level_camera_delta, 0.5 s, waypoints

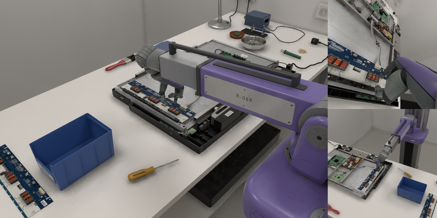R 17 681 965, -3 97 -22, 89 13 44, 9, tips 16 27 121, 16 66 122, 6 36 85, -9 31 77, -18 32 69. Camera 1596, -1 59 80, 100 2 0

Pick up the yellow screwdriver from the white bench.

R422507395501433494516t500490502i500512501m500500502r500500501l501500501
